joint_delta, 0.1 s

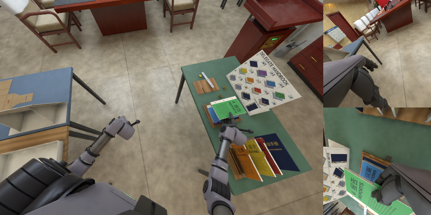R joints 18 5 66 17 -36 147, 666 -307 109, 95 30 -8, -1 -23 -97, 0, tips 15 36 124, 21 53 125, 5 51 125, -11 48 121, -28 48 108. L joints -25 21 122 162 86 -96, 290 339 75, 6 -1 -100, -31 -95 -1, 96, tips 15 12 123, 26 -105 124, 5 -106 125, -16 -106 122, -40 -102 103. Torso joints 590. Base. Camera 212 25 878, 35 17 -92, 43 -90 0

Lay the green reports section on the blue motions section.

R504499485505511511499t506540477i498478489m500488493r501495497l499500500 L500500500501500500500 B500500500
